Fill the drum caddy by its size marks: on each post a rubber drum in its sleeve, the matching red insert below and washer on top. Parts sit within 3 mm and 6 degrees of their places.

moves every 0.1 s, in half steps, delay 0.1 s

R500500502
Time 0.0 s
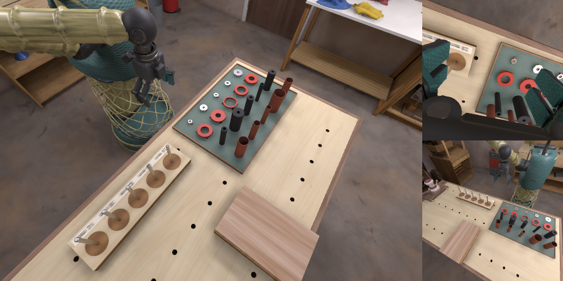C558 R460632381500600500556500583112e340578378

B502500504
B508500514
R504500500 B516500528
R508502499 B523501541
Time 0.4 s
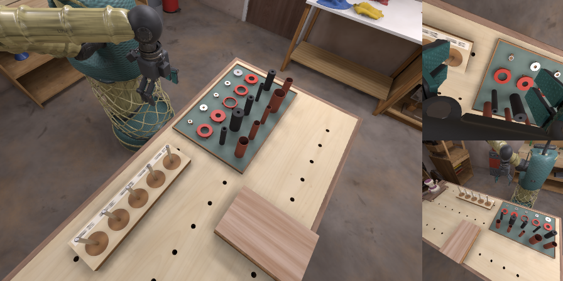C558 R466632382501600500553500585112e344578376

R508502501 B529501552
B534502559
R502498504 B539502568
B541503571
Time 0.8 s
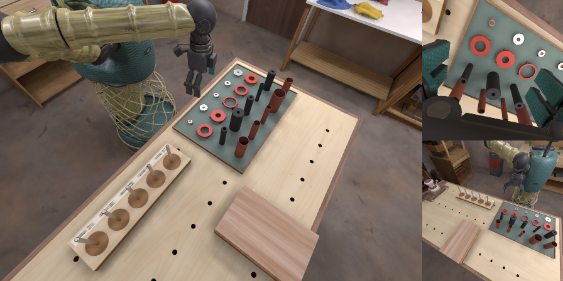C558 R504632395501600500538500592112e380578369

B541503573
B540503568
B538502563
B533502556
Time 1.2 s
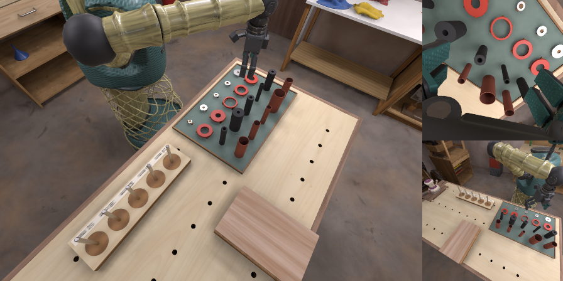C558 R547632421500600500517500599112e433578369

R498500500 B527501547
B521501535
R494496501 B513501523
R494498499
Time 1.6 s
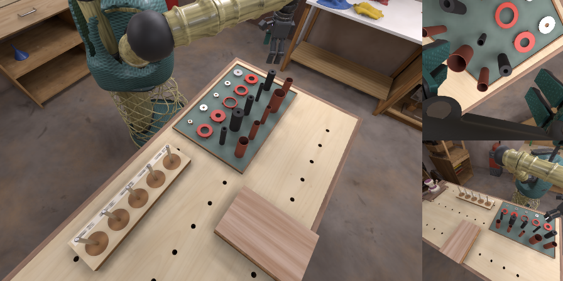C558 R571632440500600500504500600112e467577375

R492496497 B501500495
B500500484
B500500474
R500502498 B500500464
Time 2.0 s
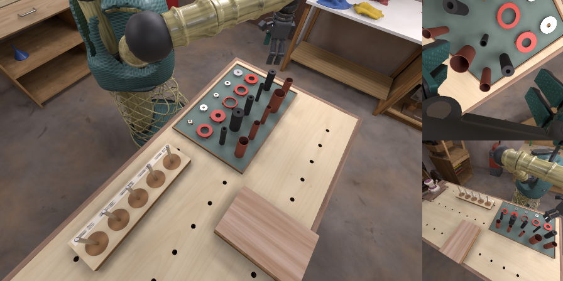C558 R568632436500600500507500600112e467578374

B500500454
B500500446
R498498500 B501500438
B501500432
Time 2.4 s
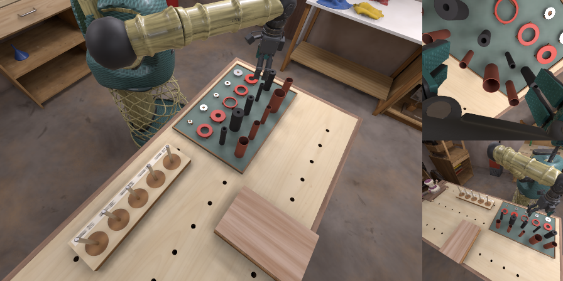C558 R553632412500600500522500598112e446578367

B501500428
R498498500 B501500425
B501500422
B501500422
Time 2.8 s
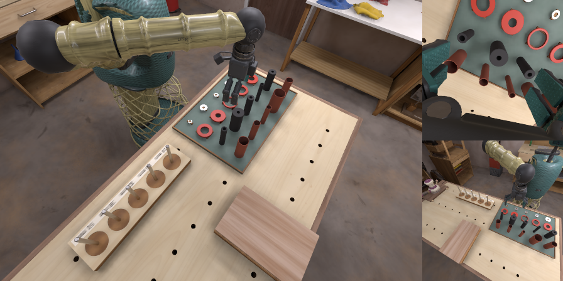C558 R525632382500600500543500590112e411578362

B501500424
B501500426
B501500430
B501500436
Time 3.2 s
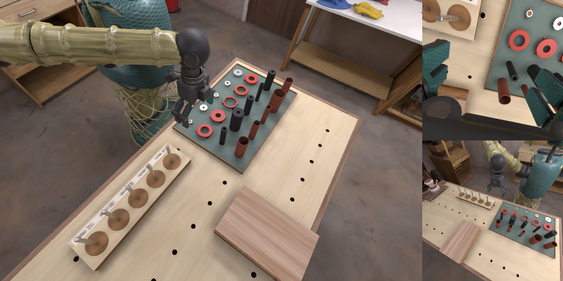C558 R489632358500600500563500578112e373578365

R502500502 B501500442
R502500502 B501500451
B501500460
R504500502 B500500469
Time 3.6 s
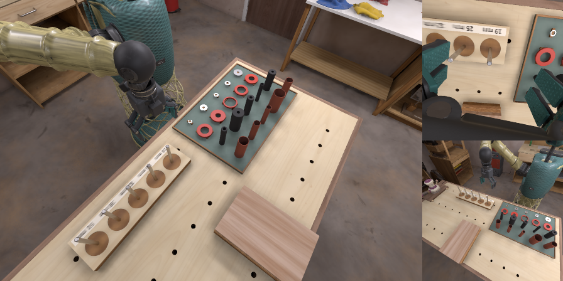C558 R461632347500600500575500566112e346578374

R504500502 B500500479
B500500490
R506500501
hold
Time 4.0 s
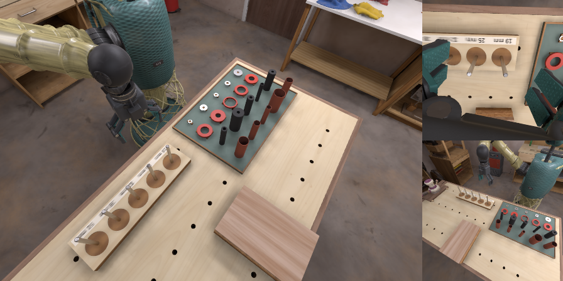C558 R452632344500600500578500562112e336578378

hold
hold
hold
R511502511500490500474
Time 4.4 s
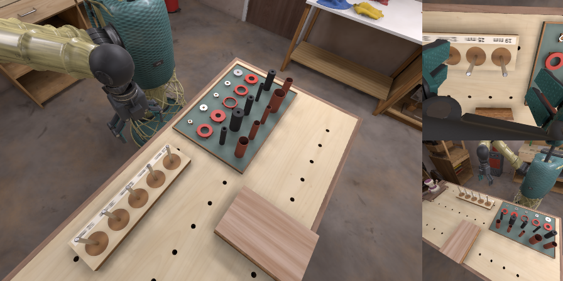C558 R452632344500600500578500562112e337578378

R523504524500478502500
R543506542502458504500
R560510558502442504500e549498485
R572514569502430504500e560500481
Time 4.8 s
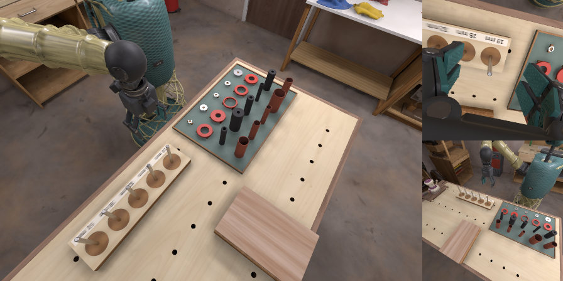C558 R459633351498600501561501579086e341577377

R576514574502422504500e571498482
R576514574503422508500e583492487
R574516575501422512500e592490492
R579516576499420514500e600490495
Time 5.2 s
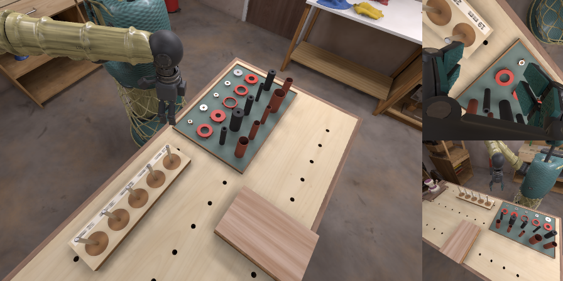C558 R476637367492600499507501600086e358575374

R579514576498422514500e604492499
R579514576494422517500e608488509
R576516574490422517500e609486519
R578514574486422518500e607486525
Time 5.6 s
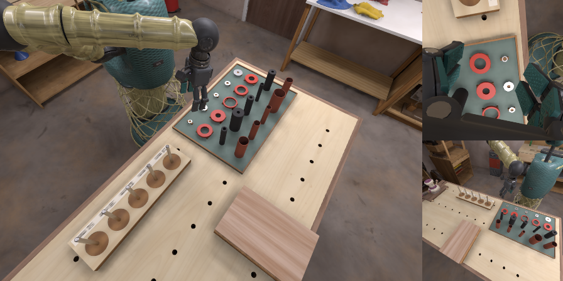C558 R493640384483598488448502585086e381573374

R578514574484422516500e604486531
R578514574479422514500e597484538
R578516572473422511500e587484541
R578522572466418506500e577484544
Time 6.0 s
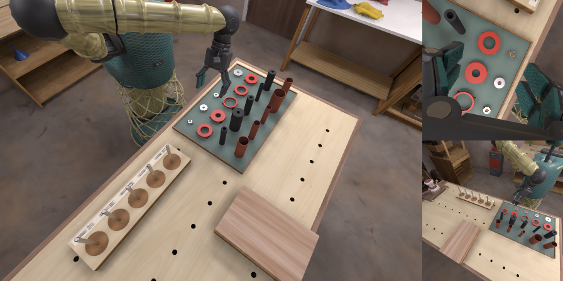C558 R511643400485592463408501539086e405570381

R574532569464418502500e563486542
R567546561466424500500e556494534
R560562554470434499500e555504524
R549582543477454496500e558516516
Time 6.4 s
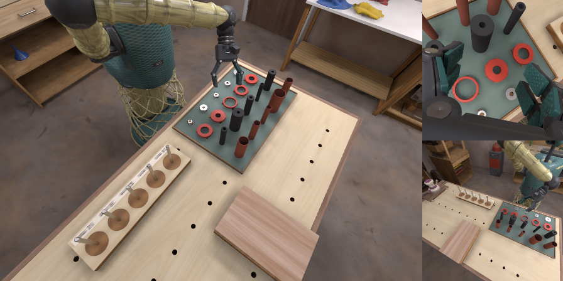C558 R527652415513578439402500480086e420567391

R536592532485470494500e557526508
R522586522489480493500e549528503
R511574511493486495500e536526500
R507552505496490496500e524518497
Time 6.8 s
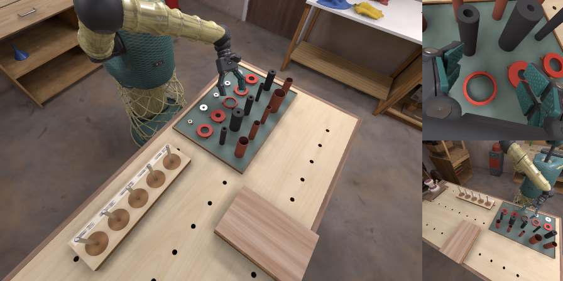C558 R534671422529570435409499459086e434572394

R504532504498494496500
R502516502
R500508500500498500500
hold
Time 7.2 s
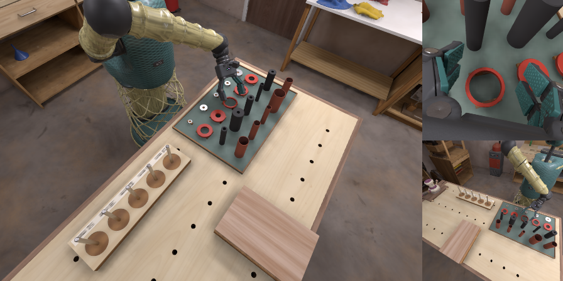C558 R535677422532568435410500456086e438575394

hold
R500500500
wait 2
R498508502
R498516502500500498500
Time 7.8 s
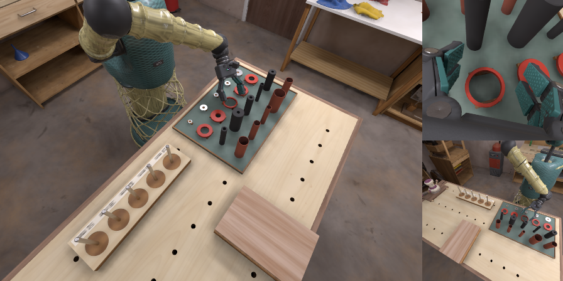C558 R535678422533569435411500455086e438575394

R500526502
R498532502e518518498
R500528502498500500500e516518496
R500518500
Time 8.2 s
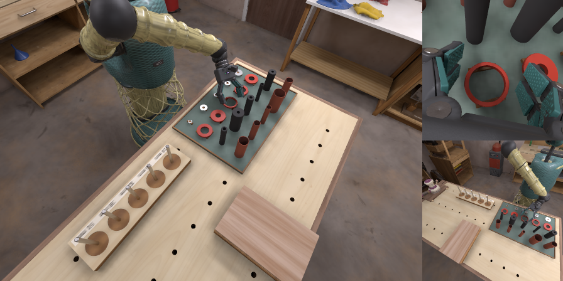C558 R534684422533568435411500455086e441577394

hold
hold
R500500500500500500460
R500502500500500500460
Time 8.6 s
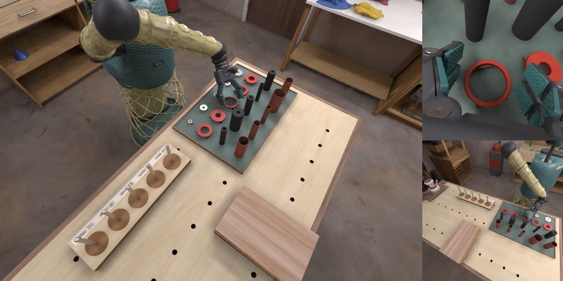C558 R534685422533568434411500455086e442579394

R500500500500500500460
R500500502500500500460
R500498500500500500490
R500494500500500500490
R500486500500500500490
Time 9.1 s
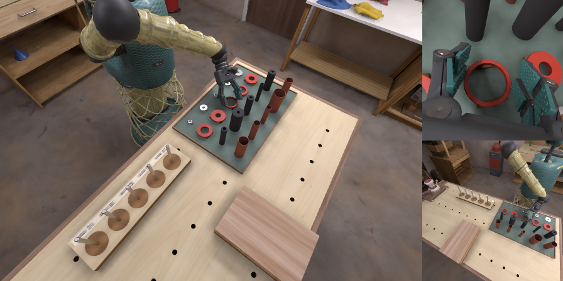C558 R535685422533568434411500455070e442578394

R500474500
R500466502e484486500
R500472502
R500482500
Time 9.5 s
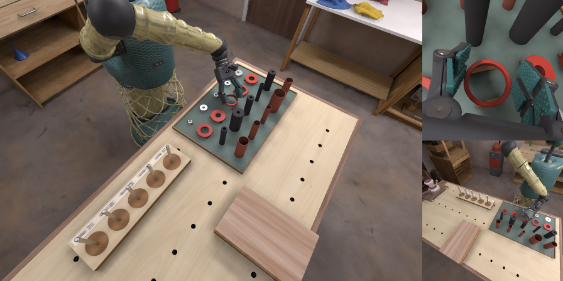C558 R534680423533568434411500455070e439576394

hold
R500498500
hold
hold
R500498500
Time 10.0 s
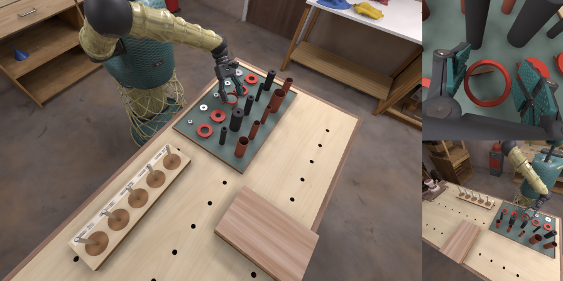C558 R535678422533568434411500455070e438575394

R500494500
R500486500e500486498
R500474500e502474498
R500466502e502464498
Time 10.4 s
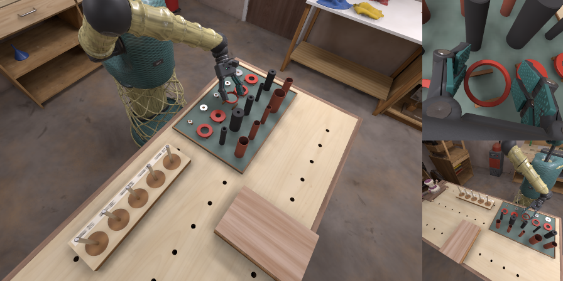C558 R535676422533568434411500455070e438574394

R500458502e498460500
R500448500e494454501
R500450500e494454501
R500458500e498458500
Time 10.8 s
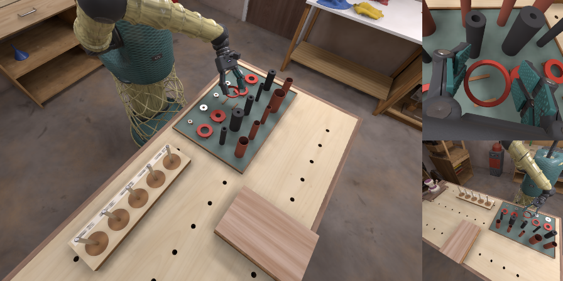C558 R535665422533568434411500455070e438565394

R500462500e500460500
R500460500e500458500
R500458502e500458500
R500460502e500460500
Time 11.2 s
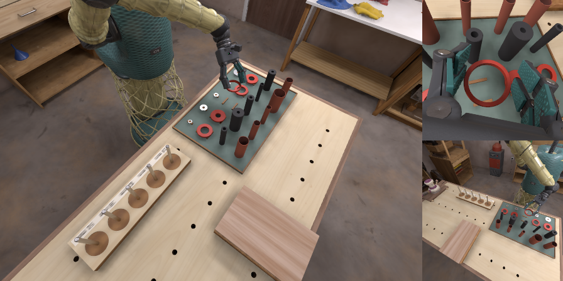C558 R534657422533568434411500455070e437555394

R500460500e498460500
R500462500e498462500
R500466500e502466498
R500464500e502464498
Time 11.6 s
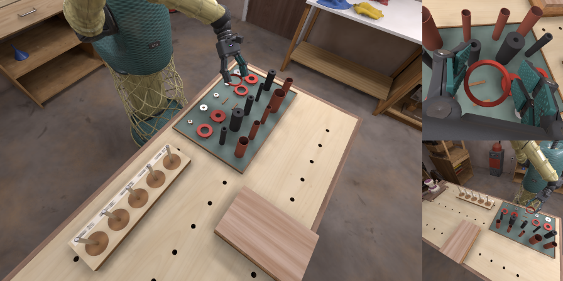C558 R534648423533568434411500455070e437547394

R500460500e500458500
R500458502e500458500
R500458502e500460500
R500460500e500460500
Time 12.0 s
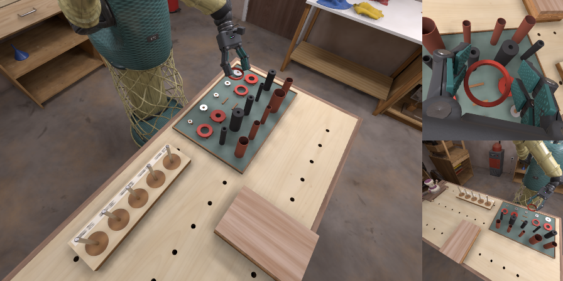C558 R534639423533568434411500455070e438538394

R500462500e500460500
R500460500e498460500
R500462500e500462500
R500460500e500460500
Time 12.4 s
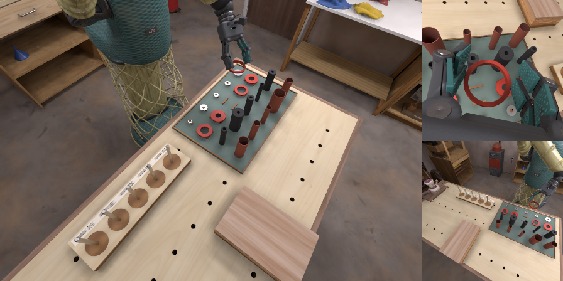C558 R534630422533568434411500455070e437529394

R500464500e502462498
R500472502e506468497
R500484500e506478497
R500494500
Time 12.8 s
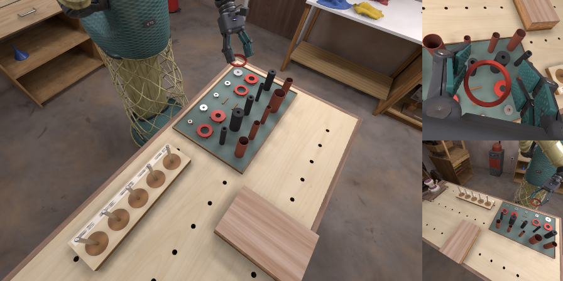C558 R535623423533568434411500455070e438521394

hold
hold
hold
hold
R493500491
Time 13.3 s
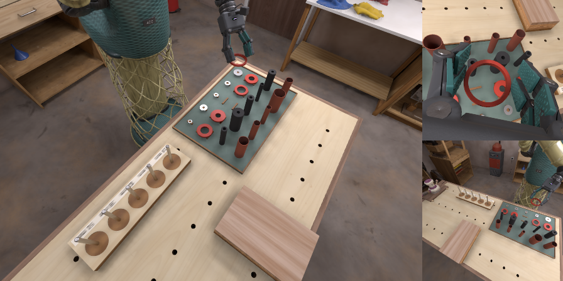C558 R534623422533568434411500455070e438520394

R481502476
R463506454500502500500e458502468
R449508435e439506454
R439510422502502500500e426506450
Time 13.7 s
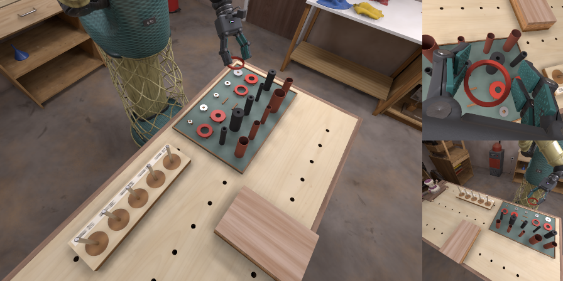C558 R530624417533568434410500456070e433520390

R435512416500504500500e418506450
R433512415e415508453
R435512414500504500500e411510455
R435510414e409512457
